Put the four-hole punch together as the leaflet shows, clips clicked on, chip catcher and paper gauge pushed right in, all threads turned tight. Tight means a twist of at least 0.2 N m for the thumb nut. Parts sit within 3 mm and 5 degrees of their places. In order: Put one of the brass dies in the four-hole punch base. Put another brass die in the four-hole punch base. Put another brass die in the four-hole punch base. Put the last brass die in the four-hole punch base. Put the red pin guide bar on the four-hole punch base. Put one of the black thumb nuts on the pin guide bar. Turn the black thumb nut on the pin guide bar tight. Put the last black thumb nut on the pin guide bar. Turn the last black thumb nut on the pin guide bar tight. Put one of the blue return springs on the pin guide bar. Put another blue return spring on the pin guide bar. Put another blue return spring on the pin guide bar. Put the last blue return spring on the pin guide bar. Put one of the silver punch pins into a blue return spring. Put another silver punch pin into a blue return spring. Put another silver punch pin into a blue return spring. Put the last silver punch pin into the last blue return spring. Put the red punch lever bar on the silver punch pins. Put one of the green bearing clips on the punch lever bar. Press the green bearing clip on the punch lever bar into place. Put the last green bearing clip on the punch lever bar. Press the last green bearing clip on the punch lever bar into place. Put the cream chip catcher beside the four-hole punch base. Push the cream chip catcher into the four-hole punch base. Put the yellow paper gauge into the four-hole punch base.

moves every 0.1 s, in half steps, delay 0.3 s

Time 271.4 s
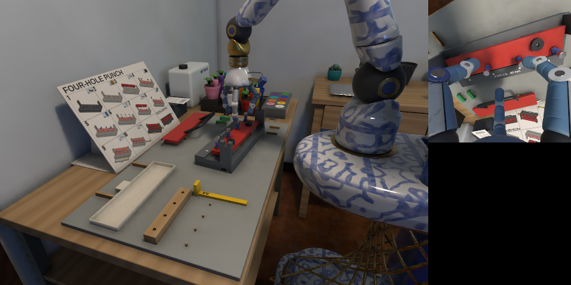C527 R515575460500600500405500469071t500457646i542524647m466519646e566462420

hold
R500500500
hold
R496500502500498500500t500496501i498499500m493504500
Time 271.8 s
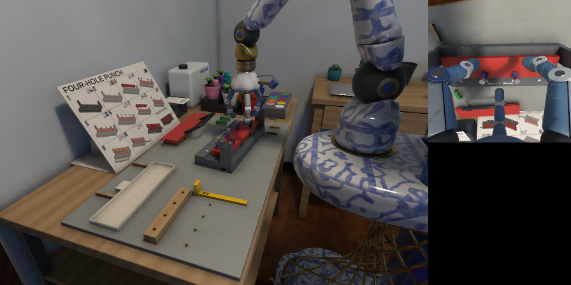C527 R520577456500600500415500447071t500457646i542524647m466519646e570461420

R476504518500486500500t500491501i503502500m488507500e469512501
R452508537500472500500t500486501i508505500m484509501
R430506555500460500500t500487500i510506500m487508500
R416504567500452500500
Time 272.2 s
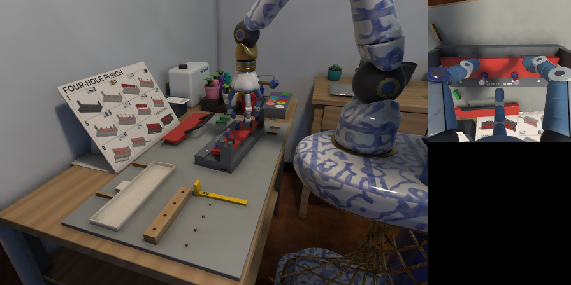C527 R520577456500600500415500447072t500456646i542524647m465520646e569461420

R411502572500448500500
R409504572501446503500
R409504572501446503500
R409506572501448503500
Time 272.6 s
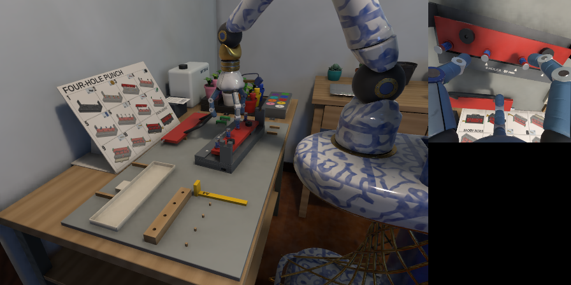C527 R505578469501600500436500423102t500441647i551529647m449529647e553470427

R410514571501448503500
R410520571501448503500
R412530570501450503500
R417540566501454503500
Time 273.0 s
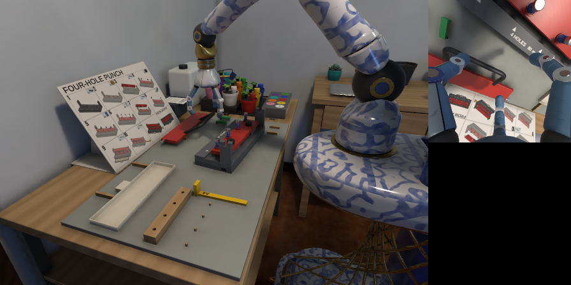C527 R488579482501600500465500406103t500440646i552530647m449530646e543479436

R435542550501462503500
R453538535501472503500
R475524520501486503500
hold
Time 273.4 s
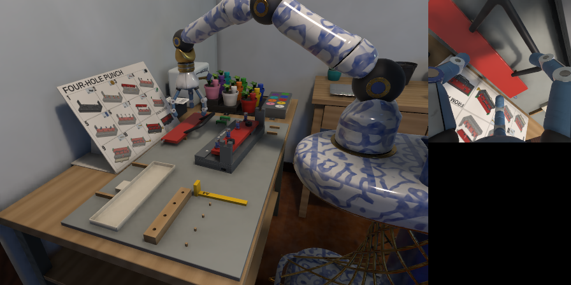C527 R470585497501600500501500400103t500440646i552530647m449530646e532500450

hold
R500498500502500501500
R499502502
R498516503
